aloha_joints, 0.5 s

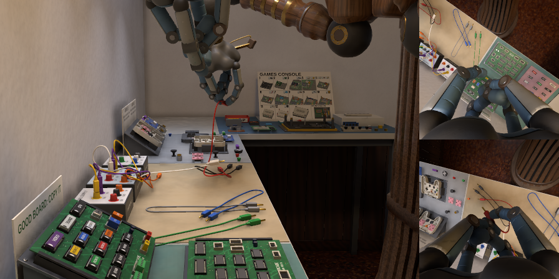R joints 47 112 -91 129 115 -97 23, 452 -222 243, -21 -33 -92, 51 77 -39, 0, tips 0 20 148, 15 0 176, 0 -24 107, -12 0 176. L joints 74 108 -79 104 132 -97 22, 542 365 366, -23 -29 -93, -95 25 15, 0, tips 0 -20 150, 20 0 179, 0 24 108, -20 0 179. Torso joints 300. Base. Camera 581 1174 383, -6 -98 -18, -100 6 0
[1.291, 1.889, -1.378, 1.816, 2.307, -1.695, 0.383, 0.00, 0.000, -0.020, 0.150, 0.020, 0.000, 0.179, 0.000, 0.024, 0.108, -0.020, 0.000, 0.179, 0.826, 1.950, -1.583, 2.253, 2.004, -1.700, 0.393, 0.00, 0.000, 0.020, 0.148, 0.015, 0.000, 0.176, 0.000, -0.024, 0.107, -0.012, 0.000, 0.176, 0.300, 0.000, 0.000, 0.000]

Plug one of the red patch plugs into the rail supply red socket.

[1.292, 1.888, -1.379, 1.817, 2.305, -1.694, 0.383, 0.00, 0.000, -0.026, 0.142, 0.020, 0.000, 0.179, 0.000, 0.026, 0.113, -0.020, 0.000, 0.178, 0.916, 1.943, -1.339, 2.287, 2.109, -1.646, 0.664, 0.00, 0.000, 0.026, 0.141, 0.004, 0.000, 0.169, 0.000, -0.026, 0.113, -0.001, 0.000, 0.169, 0.301, 0.000, 0.000, 0.000]
